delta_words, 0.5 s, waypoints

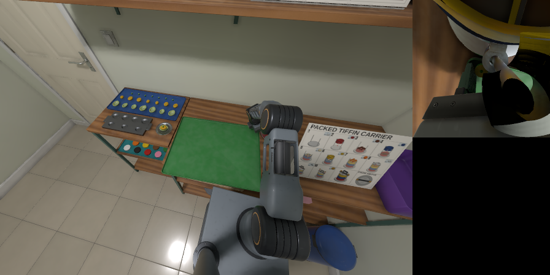R 333 717 563, 37 93 9, 24 0 -97, 25. Base. Head 14 55. Camera 744, 0 82 57, 100 0 0

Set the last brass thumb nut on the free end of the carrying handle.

R left 15 up 140 near 6 cw 3 close 25
